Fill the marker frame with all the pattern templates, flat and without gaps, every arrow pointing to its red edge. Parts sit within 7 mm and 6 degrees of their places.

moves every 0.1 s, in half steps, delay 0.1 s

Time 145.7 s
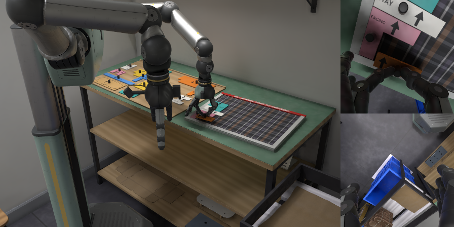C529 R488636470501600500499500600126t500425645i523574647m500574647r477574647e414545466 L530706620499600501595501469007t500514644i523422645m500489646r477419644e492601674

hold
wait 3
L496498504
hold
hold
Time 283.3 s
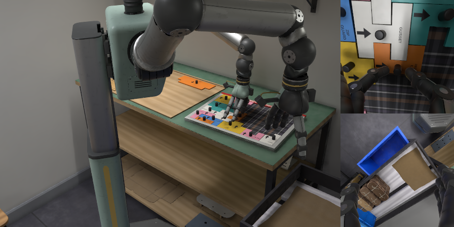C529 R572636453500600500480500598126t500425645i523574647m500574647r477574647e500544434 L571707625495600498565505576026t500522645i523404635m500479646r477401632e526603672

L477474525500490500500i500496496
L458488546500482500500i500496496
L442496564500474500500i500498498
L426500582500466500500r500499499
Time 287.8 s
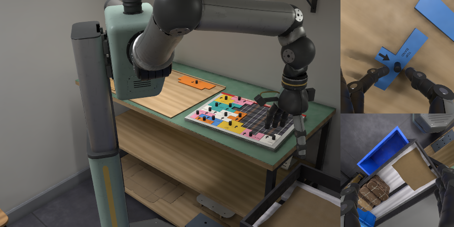C529 R572636454501600500480500598126t500425645i523574647m500574647r477574647e501544435 L447709761500600500403500524026t500523645i523401633m500479646r477398629e427599700

L499504499500500500500
hold
hold
Lt500499500m500501500
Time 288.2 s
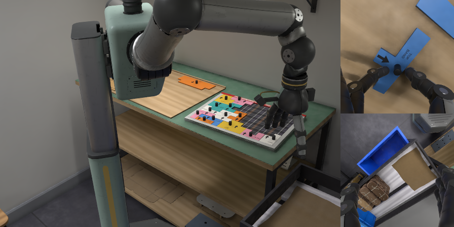C529 R572636454501600500480500598126t500425645i523574647m500574647r477574647e501544435 L447710762500600500403499524026t500522645i523401633m500479646r477398629e428599700

Lt500496500m500504500
hold
Lt500496500m500504500
Lt500496500m500504500
Lt500496500m500504500
Lt500496500m500504500
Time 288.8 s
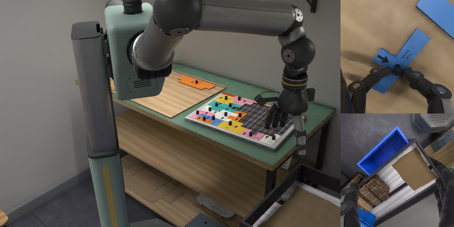C529 R572636454501600500480500598126t500425645i523574647m500574647r477574647e501544435 L447710762499600500403499524017t500518645i523401633m500484646r477398629e428599700

Lt500496500m500504500
Lt500496500m500504500
Lt500497499i500496497m500506498
Lt500489495i500499499m500518491r500504504
Lt500481490i500502502m500529483r500506505
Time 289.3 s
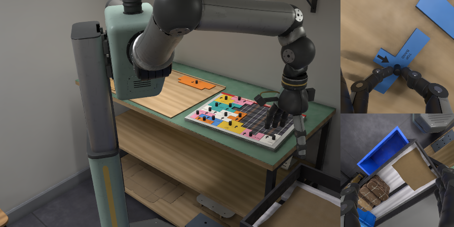C529 R572636454501600500480500598126t500425645i523574647m500574647r477574647e501544435 L447710762500600500403499524011t500515645i523401632m500487647r477398629e428599700

Lt500479489i500507505m500531481r500506505
L499490499t500479489m500531482r500506505
L499480499i500506505r500506505
L499468499t500480490i500507504r500507505
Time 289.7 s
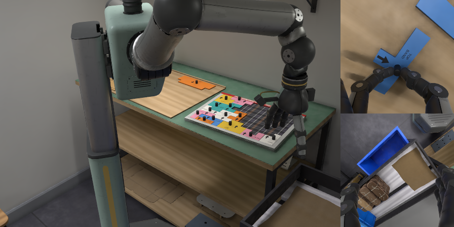C529 R572636454501600500480500598126t500425645i523574647m500574647r477574647e501544435 L447710762500600500403500524008t500513644i523406636m500488645r477403634e428599700

L497458497i500507504r500507505
L497456497i500507504
L499462499i500507504r500504503
L499476499i500507504
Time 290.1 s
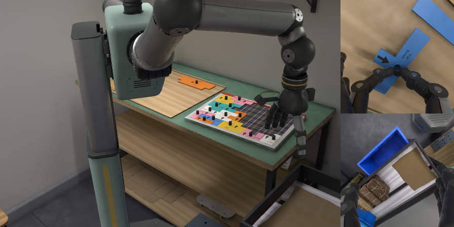C529 R571636454501600500480500598126t500425645i523574647m500574647r477574647e501544435 L447702761500600500403500524007t500513644i523413640m500488645r477411640e424597699

Li500507503r500501500
hold
hold
L507490487500502500500e490504496
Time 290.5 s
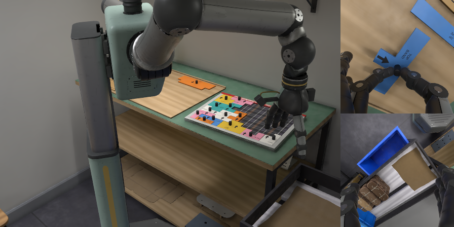C529 R572636454501600500480500598126t500425645i523574647m500574647r477574647e501544435 L447699761499600500403499524007t500513644i523421644m500488645r477415642e424597699

L520484472500506500500e479506490
L538488450500512500500e472502485
L554494429499518499500
L569498412499522499500
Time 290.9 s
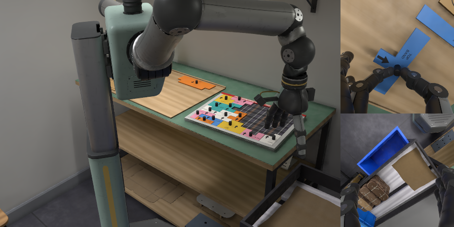C529 R571635454501600500480500598126t500425645i523574647m500574647r477574647e501544435 L452698756499600500404499529007t500513644i523422644m500488645r477417644e420597697

L579498400499524499500
L582498394499526499500e492504494
L583498393499526499500e503504500
L582498394499526499500e517504509
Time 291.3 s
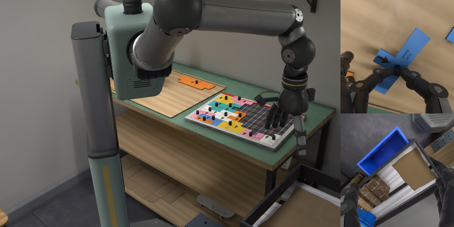C529 R572636454501600500480500598126t500425645i523574647m500574647r477574647e501544435 L469697736500600500411500546007t500513644i523422644m500488645r477417644e416597695

L580498396499526499500e527504513
L582498397499526499500
L582496397499526499500
L580498399497526500500
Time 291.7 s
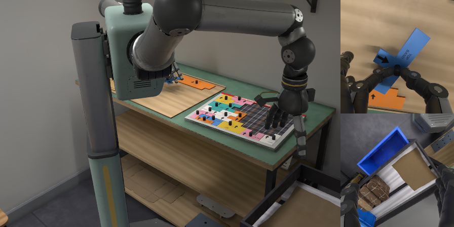C529 R571636454501600500480500598126t500425645i523574647m500574647r477574647e501545435 L488697713500600500422500563007t500513644i523422644m500488645r477417644e422598698

L580498399497526500500
L580498396499526499500
L580498396499526499500
L579498397499526499500
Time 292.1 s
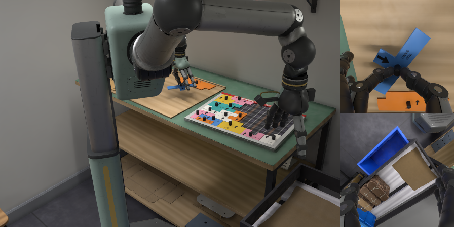C529 R572636454501600500480500598126t500425645i523574647m500574647r477574647e501545435 L506697691500600500436500577007t500513644i523422644m500488645r477417644e440598704

L579498397499526499500e626500507
L580498399497526500500
L580496401497526500500
L580498396499526499500
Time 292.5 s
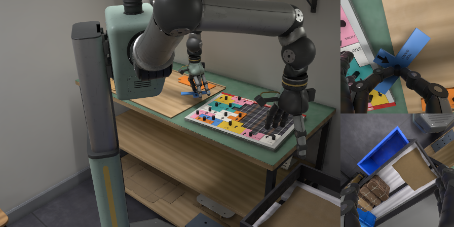C529 R572636453501600500480500598126t500425645i523574647m500574647r477574647e501544435 L524697669500600499453501588007t500513644i523422644m500488645r477417644e467598705

L580498399499526499500e633502459
L580498399499526499500e631498447
L579498400499526499500e625496436
L580498401499528499500e616502428
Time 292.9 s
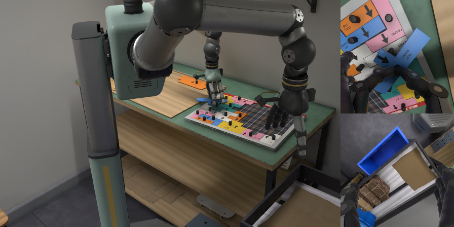C529 R572636453501600500480500598126t500425645i523574647m500574647r477574647e501544434 L543697646500600498471502596007t500513644i523422644m500488645r477417644e497598696

L583496402499528499500
L580498401499526499500
L579500400499526499500
L576498406499524499500
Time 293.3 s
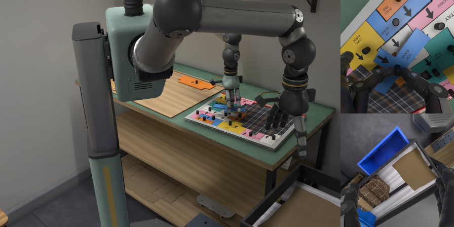C529 R572636453501600500480500598126t500425645i523574647m500574647r477574647e500545435 L561697624500600498491502600007t500513644i523422644m500488645r477417644e520599679

L570498414499522499500e567496405
L563498424500520497500
L554498438500518497500
L538500453499514499500
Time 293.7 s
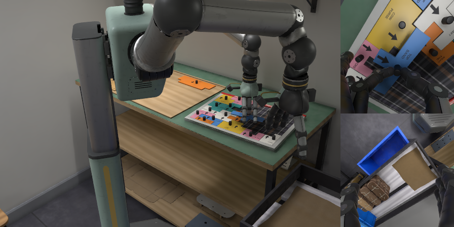C529 R572636453501600500480500598126t500425645i523574647m500574647r477574647e500545435 L578697604499600497509503600007t500513644i523422644m500488645r477417644e535599659

L531500463499510499500
L519510476501506499500
L512520486501504499500
L503526494
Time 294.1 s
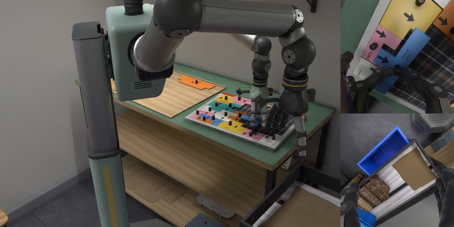C529 R572636453501600500480500598126t500425645i523574647m500574647r477574647e500545435 L585699595499600497517503599007t500513644i523422644m500488645r477417644e540600648

L500526500499500499500
L497526503
L497520503
L496512501
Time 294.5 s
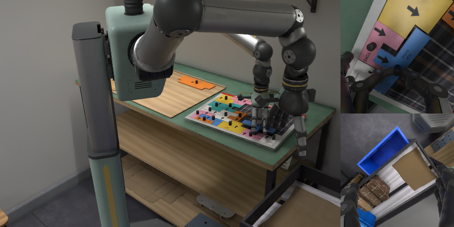C529 R572636453501600500480500598126t500425645i523574647m500574647r477574647e500545435 L586705594499600497518503598007t500513644i523422644m500488645r477417644e540603646

hold
hold
hold
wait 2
L497498506
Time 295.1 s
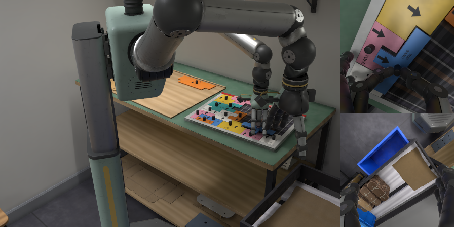C529 R572636453501600500480500598126t500425645i523574647m500574647r477574647e500545435 L586706594499600497518503598007t500513644i523422644m500488645r477417644e540604645

hold
hold
hold
L496500501
L496502501
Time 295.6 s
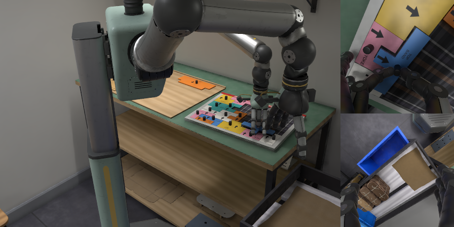C529 R572636453500600500480500598126t500425645i523574647m500574647r477574647e500545435 L586706595499600497518503598007t500513644i523422644m500488645r477417644e540604646

L497506503
L499506501
L497506500
L497506500
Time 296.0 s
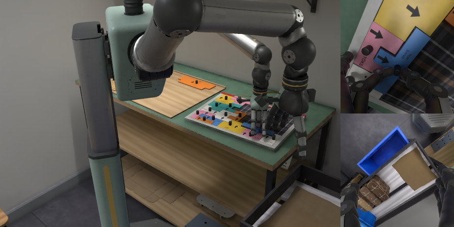C529 R572636453500600500480500598126t500425645i523574647m500574647r477574647e500545435 L585708594499600497518503598007t500513644i523422644m500488645r477417644e540605646

L496504501
L496502501
L496502501
L497502500
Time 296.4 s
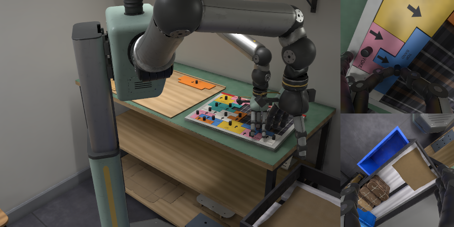C529 R572636453500600500480500598126t500425645i523574647m500574647r477574647e500545435 L585709594499600497518503598007t500513644i523422644m500488645r477417644e540606645

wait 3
Lt500490496m500517493r500497498
Lt500499500m500501500r500499500
Lt500501500m500499500
L497500503
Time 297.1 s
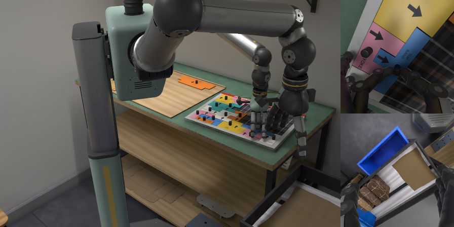C529 R572636453501600500480500598126t500425645i523574647m500574647r477574647e500545435 L585709594499600497518503598010t500514644i523422644m500487646r477418644e540606645

Lt500501499m500500499
Lt500501500i500498499m500499500
Lt500506500i500493497m500495500r500495497
Lt500508500i500487493m500494500r500489493
Lt500506500i500486492r500491494
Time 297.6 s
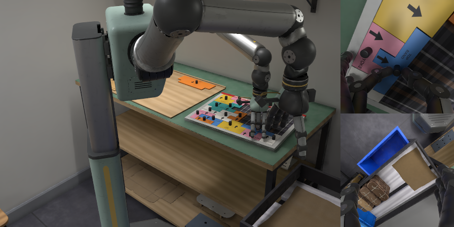C529 R572636453500600500480500598126t500425645i523574647m500574647r477574647e500545435 L585710594499600497518503598014t500516644i523420644m500485646r477416643e540606645

Lt500503501i500487491r500489491
L499484501i500489492m500499501r500493495
L499458501i500492494
L493448507i500495496
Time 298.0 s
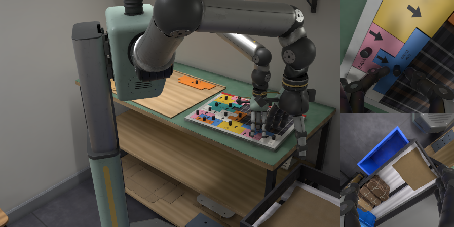C529 R572636453500600500480500598126t500425645i523574647m500574647r477574647e500545435 L585709594499600497518503598025t500522645i523404634m500480646r477406637e540606646

L484464521i500496497r500495496
L472482540499498501500r500494495
L458492563499494501500e476488562
L444498584500492500500
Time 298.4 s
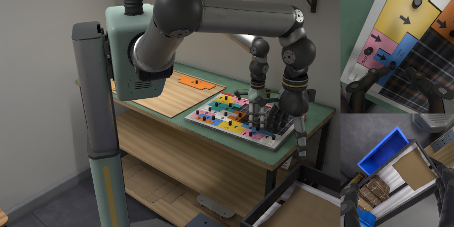C529 R572636453500600500480500598126t500425645i523574647m500574647r477574647e500545435 L582701599499600497517503598025t500522645i523397629m500480647r477400632e538601653

L431498599500490500500
L424498603500490500500
L420498604501490501500
L418498603501490501500e417492584
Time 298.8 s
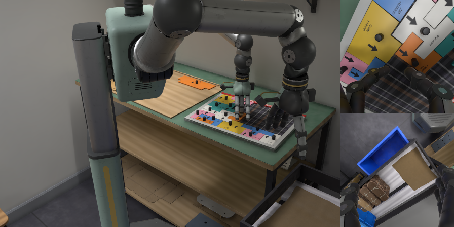C529 R572636453501600500480500598126t500425645i523574647m500574647r477574647e500545435 L568701619500600497510503599025t500522645i523397629m500480647r477398630e525600673

L418500603500490500500e410490580
L416500600500492500500
L410502600500490503500
L413496597500490500500
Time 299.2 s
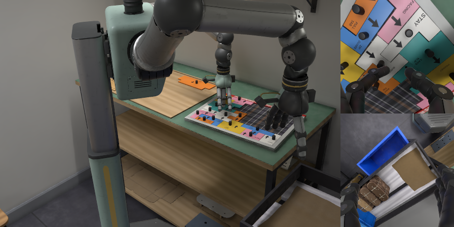C529 R572636453500600501480500598126t500425645i523574647m500574647r477574647e500545434 L550701642500600498503502600025t500522645i523397629m500480647r477398630e505598692

L411500596500490500500
L410500591501490501500
L407500591501490501500
L406498590500490500500
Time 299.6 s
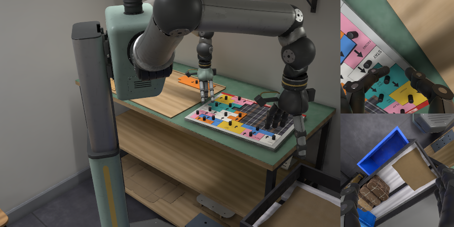C529 R572636453501600500480500598126t500425645i523574647m500574647r477574647e500545434 L531701663500600498495502600025t500522645i523397629m500480647r477398629e477598703

L403498587500490500500
L403498584503490500500
L400500584503490500500
L398500581501492501500e379504472
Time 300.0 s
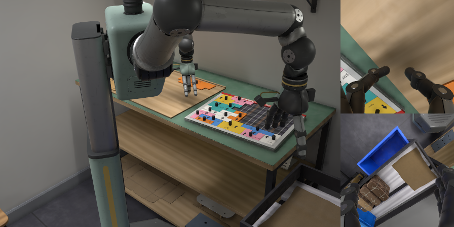C529 R571636454501600500480500598126t500425645i523574647m500574647r477574647e501545435 L510700682500600498488502599025t500522645i523397629m500480647r477398629e447598705

L395500578501492501500e382510463
L398500575501490499500
L392500575501490501500
L389500575501490501500
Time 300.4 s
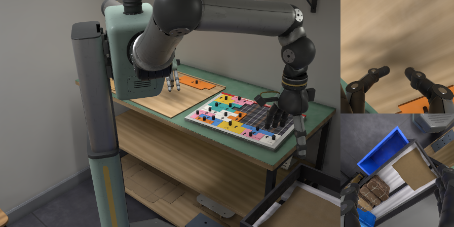C529 R572636454501600500480500598126t500425645i523574647m500574647r477574647e501544435 L487701699501600498481502598025t500522645i523397629m500480647r477398629e420599697

L392498570503490500500e429494454
L388498568503490500500e435492455
L385500565501490501500e446494455
L384500564501490501500e457490464
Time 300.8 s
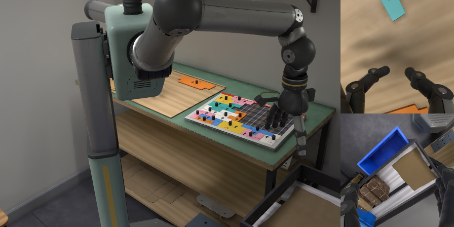C529 R572636454501600500480500598126t500425645i523574647m500574647r477574647e501545435 L463701715500600499474501596025t500522645i523397629m500480647r477398629e404597687

L384500561501490501500e463488469
L384500558503490500500e470490471
L380498557503490500500e477488475
L380498554501490501500e488488487
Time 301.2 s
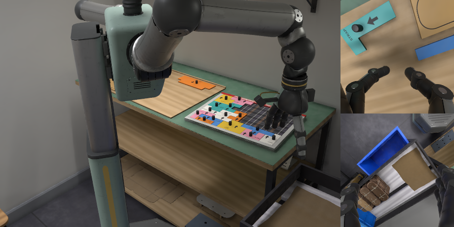C529 R571636454500600500480500598126t500425645i523574647m500574647r477574647e501545435 L437701728500600499466501594025t500522645i523397629m500480647r477398629e395595679

L381500550501490501500e493494493
L384500547501490501500e496498498
L400500537501492501500e501502504
L423506529
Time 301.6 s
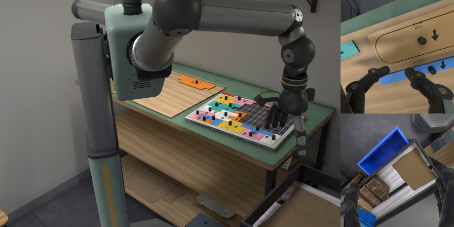C529 R571635454501600500480500598126t500425645i523574647m500574647r477574647e501545435 L411701739500600499459501591025t500522645i523397629m500480647r477398629e394594677

L446516519501496501500
L471516511
L489508503
hold
